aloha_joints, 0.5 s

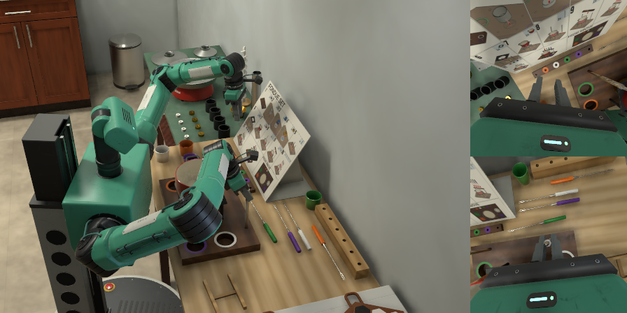R joints 132 20 -102 117 -81 69 -102, 482 29 171, 45 16 -88, 32 -95 0, 11. L joints 150 77 -116 112 112 -108 21, 435 442 217, 13 -4 -99, -26 -97 0, 26. Torso joints 391. Base. Camera 478 -1348 1309, -2 81 -58, 100 4 2
[2.622, 1.343, -2.028, 1.953, 1.952, -1.885, 0.371, 0.24, 2.310, 0.348, -1.783, 2.038, -1.418, 1.198, -1.779, 0.10, 0.391, 0.000, 0.000, 0.000]

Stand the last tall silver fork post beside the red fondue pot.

[2.621, 1.343, -2.029, 1.953, 1.952, -1.884, 0.371, 0.24, 2.304, 0.344, -1.788, 2.044, -1.429, 1.193, -1.770, 0.00, 0.390, 0.000, 0.000, 0.000]
